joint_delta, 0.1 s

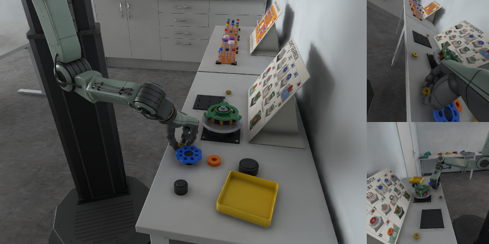R joints -39 0 98 36 -89 -76, 302 343 19, 0 0 -100, -46 89 0, 20, tips 20 37 148, 31 76 149, 8 76 149, -14 52 67. Torso joints 730. Base. Camera 1046 167 603, -81 20 -54, 25 97 -2

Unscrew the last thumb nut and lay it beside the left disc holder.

R500499503499502505501t500499500i500501500m500501500r500500500 B500500500
